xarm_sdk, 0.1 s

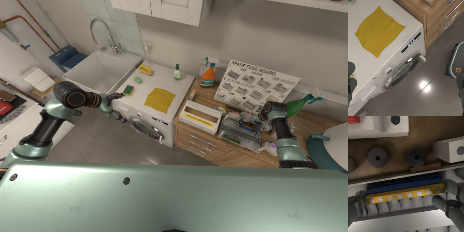R 442 -492 35, -2 1 -100, -51 -86 0, 89, tips 0 -58 145, 12 54 145, -12 42 146. L 435 273 256, 35 -33 -88, -92 -32 -25, 126, tips 0 75 145, 12 -74 147, -12 -74 147. Base. Camera 114 6 760, 49 1 -87, 3 -100 0
right.set_servo_cartesian([442.1, -492.1, 34.8, 179.7, 1.5, -30.6])
right.set_gripper_position(599)
right.move_thumb(0.0, -57.7, 144.9)
right.move_index(11.5, 54.4, 144.9)
right.move_middle(-11.5, 42.1, 146.2)
left.set_servo_cartesian([434.7, 273.0, 256.3, -164.3, -24.2, -77.5])
left.set_gripper_position(850)
left.move_thumb(0.0, 75.1, 145.5)
left.move_index(11.5, -74.1, 146.5)
left.move_middle(-11.5, -74.1, 146.5)
base.move(0.0, 0.0, 0.0)

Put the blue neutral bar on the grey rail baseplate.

right.set_servo_cartesian([442.1, -493.0, 26.3, 179.9, 2.0, -30.7])
right.set_gripper_position(498)
right.move_thumb(0.0, -50.7, 145.4)
right.move_index(11.5, 43.3, 146.2)
right.move_middle(-11.5, 41.9, 146.2)
left.set_servo_cartesian([438.0, 270.0, 256.3, -164.3, -24.0, -77.5])
base.move(0.2, -0.1, 0.0)
